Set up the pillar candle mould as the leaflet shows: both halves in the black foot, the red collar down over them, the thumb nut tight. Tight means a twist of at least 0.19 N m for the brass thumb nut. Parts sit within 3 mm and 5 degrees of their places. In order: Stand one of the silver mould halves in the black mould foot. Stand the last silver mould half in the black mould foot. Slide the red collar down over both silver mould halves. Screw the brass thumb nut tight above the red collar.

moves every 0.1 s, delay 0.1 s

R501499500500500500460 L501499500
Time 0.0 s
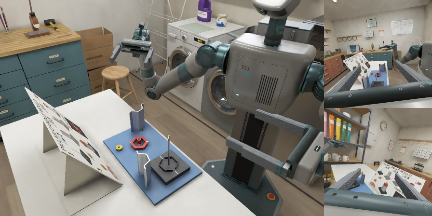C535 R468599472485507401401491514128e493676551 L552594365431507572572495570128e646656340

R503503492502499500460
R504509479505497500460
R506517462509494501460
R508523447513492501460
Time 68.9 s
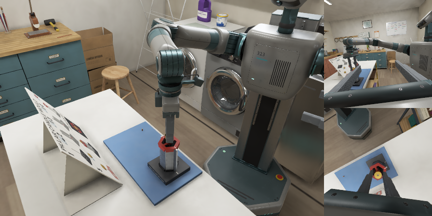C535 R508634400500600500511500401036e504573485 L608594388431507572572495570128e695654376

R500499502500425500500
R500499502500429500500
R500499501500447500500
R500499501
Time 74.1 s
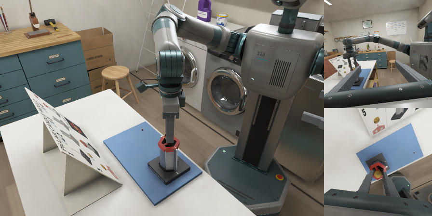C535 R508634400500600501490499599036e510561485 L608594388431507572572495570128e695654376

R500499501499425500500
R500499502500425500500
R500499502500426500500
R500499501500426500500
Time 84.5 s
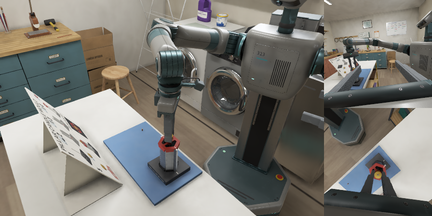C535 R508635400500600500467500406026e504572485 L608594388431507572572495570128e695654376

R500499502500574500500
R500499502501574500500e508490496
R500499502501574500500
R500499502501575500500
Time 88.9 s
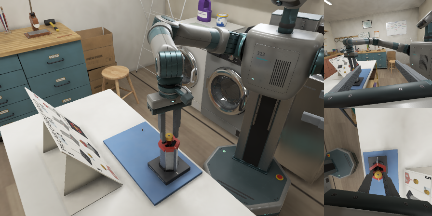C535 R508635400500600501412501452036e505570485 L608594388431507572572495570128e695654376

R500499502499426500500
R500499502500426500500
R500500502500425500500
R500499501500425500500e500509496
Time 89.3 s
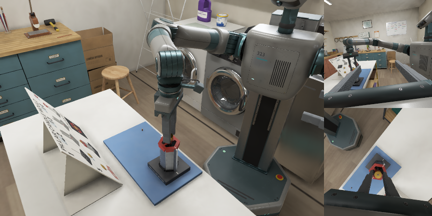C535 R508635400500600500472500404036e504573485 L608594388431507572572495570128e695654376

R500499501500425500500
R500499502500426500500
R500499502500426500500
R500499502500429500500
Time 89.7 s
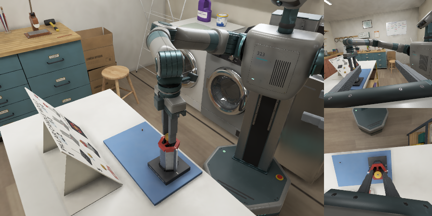C535 R508635400500600500548500412036e503576485 L608594388431507572572495570128e695654376

R500500502500447500500
hold
hold
hold
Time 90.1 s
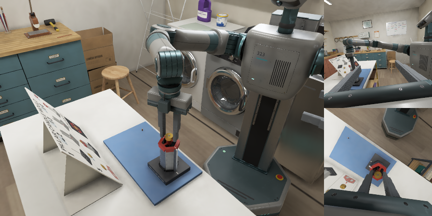C535 R508635400501600500590500457036e503578485 L608594388431507572572495570128e695654376

hold
hold
R500499501500500500464
hold
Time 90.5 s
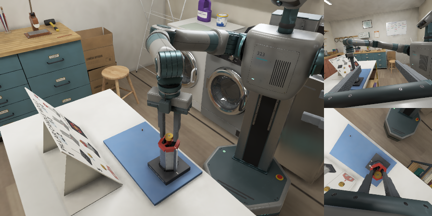C535 R508635400500600500592500460035e503578485 L608594388431507572572495570128e695654376

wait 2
R500499501499503500500
R500499501500522500500
R500499501500543500500e503494499
R500499501500561500500
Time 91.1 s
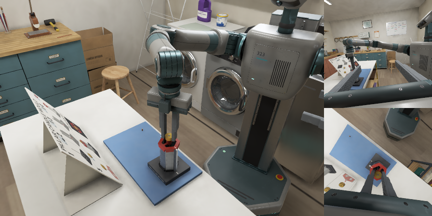C535 R508635400500600500590500456026e503578484 L608594388431507572572495570128e695654376

R500499501500570500500
R500499501500574500500
R500499501500575500500
R500499501500576501500
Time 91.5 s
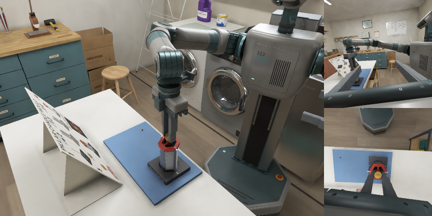C535 R508635400501600500543500410026e503575485 L608594388431507572572495570128e695654376

R500499502500576501500e505491497
R500499502501576501500
R500499502500575500500
R500499502500575500500
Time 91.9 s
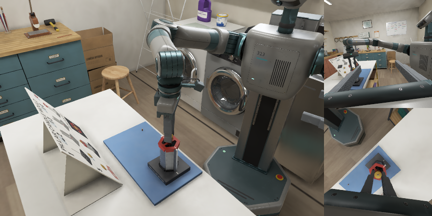C535 R508635400500600500465500406026e504573485 L608594388431507572572495570128e695654376

R500499502500575500500e506491497
R500499502500576500500
R500499502500576500500
R500499502500576500500
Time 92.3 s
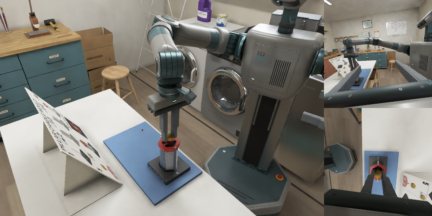C535 R508635400500600500409500459026e505570485 L608594388431507572572495570128e695654376

R501499502501576500500
R501499502501576500500e508491495
R501499502501574500500
R501499502500564500500
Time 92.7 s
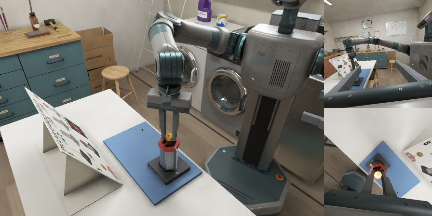C535 R507635400500600501407500537026e507567485 L608594388431507572572495570128e695654376

R501499502500553500500
R501499502500544500500
R501499502500539500500
R501499502501537500500e507494495
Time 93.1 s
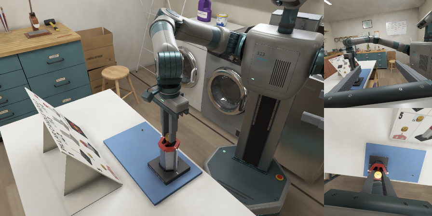C535 R507635400501600500446500584026e508564485 L608594388431507572572495570128e695654376

R501499502501534500500
R501499502501525500500
R501499502500515500500
R500499502500507500500
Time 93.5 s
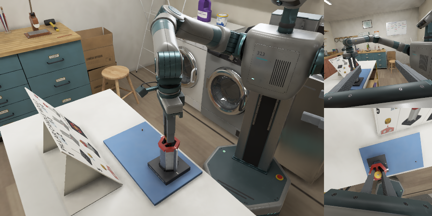C535 R508635400501600501480499598026e510561485 L608594388431507572572495570128e695654376

hold
hold
hold
hold
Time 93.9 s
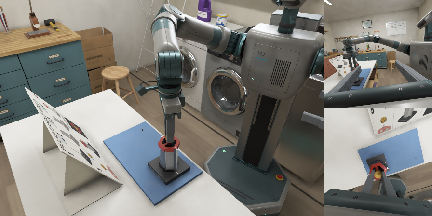C535 R508635400501600501486499599026e510561485 L608594388431507572572495570128e695654376

hold
hold
R499499502
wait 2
R499499502500511500500
R499499502500521501500
R499499503500530501500
R500499503500534501500
R501499503501535500500
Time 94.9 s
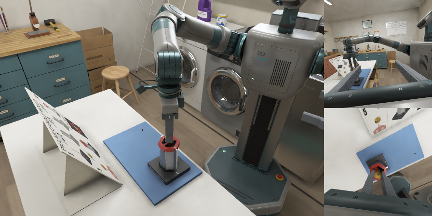C535 R507635400501600500502500600025e510560485 L608594388431507572572495570128e695654376

R501499503501536500500
R501499503501537500500
R501499502501536500500
R500499502501530500500
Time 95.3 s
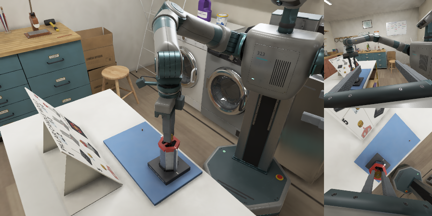C535 R507635400501600500538499593024e511558485 L608594388431507572572495570128e695654376

R500499502501523500500
R500499502500517500500
R500499502500496500500
hold
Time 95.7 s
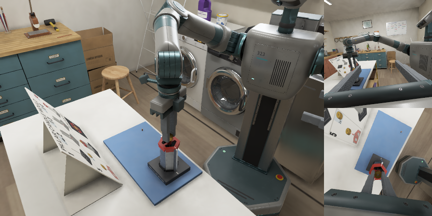C535 R507635400501600501561499579024e512557485 L608594388431507572572495570128e695654376

hold
hold
hold
R501499502500508500500
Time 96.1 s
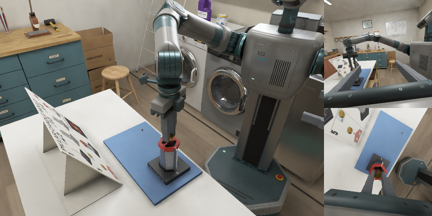C535 R507635400501600501556499583024e512557485 L608594388431507572572495570128e695654376

R501499502500516500500
R501499502500517500500
hold
hold
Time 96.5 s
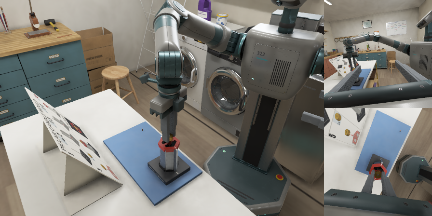C535 R507635400500600501564499577024e512557485 L608594388431507572572495570128e695654376

hold
hold
hold
R501499502500502500522
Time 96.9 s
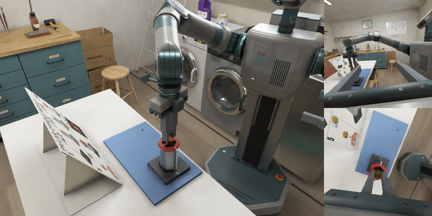C535 R507635400500600500567499574024e513557485 L608594388431507572572495570128e695654376

hold
R500498502500501500500
hold
R500492501
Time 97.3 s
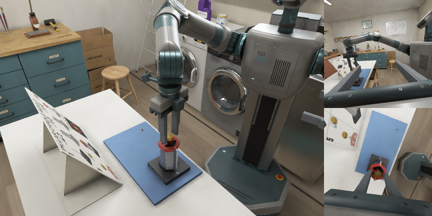C535 R508635400500600501568499573046e513556485 L608594388431507572572495570128e695654376

R500481501
R501472502497498502500
R501469504492495506500
R502472506488491510500
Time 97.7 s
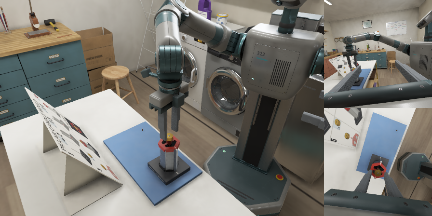C535 R508630400500600500567501574046e513555485 L608594388431507572572495570128e695654376

R502475507485489512500
R503478508484488513500
R503479508483488513500
R504480509483488513500
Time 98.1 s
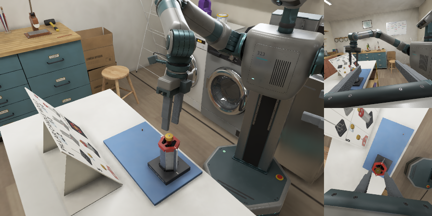C535 R508622401488598484558520579046e512546495 L608594388431507572572495570128e695654376

R505480510483488512500e495479541
R506481511483488512500
R507482512484488512500
R507484511486489510500e490496533
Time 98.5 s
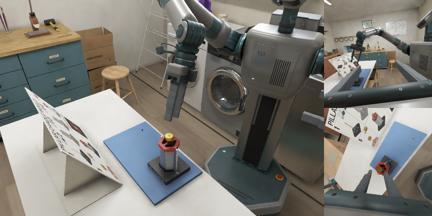C535 R509617404478591465543542580046e511539509 L608594388431507572572495570128e695654376

R506486510489491508500e488503527
R504489507492494506500e488507518
R502493505
hold
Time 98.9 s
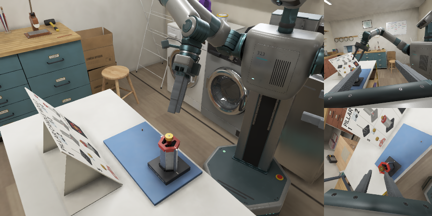C535 R511613406473584452532554578046e508538519 L608594388431507572572495570128e695654376

hold
hold
hold
hold
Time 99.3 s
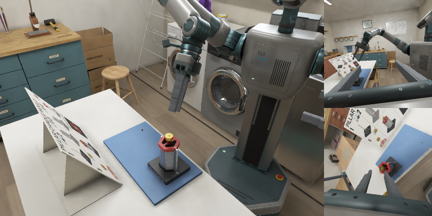C535 R511612406473583451530555578046e507538520 L608594388431507572572495570128e695654376

hold
hold
hold
hold
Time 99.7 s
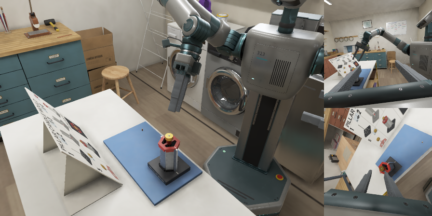C535 R511612407473583451531555578046e507538520 L608594388431507572572495570128e695654376

hold
hold
hold
hold
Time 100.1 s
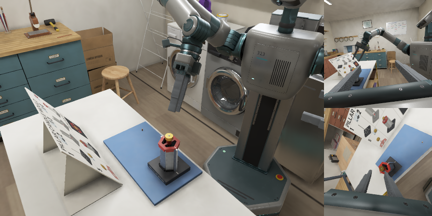C535 R511612406473583452531555578046e507538520 L608594388431507572572495570128e695654376

done
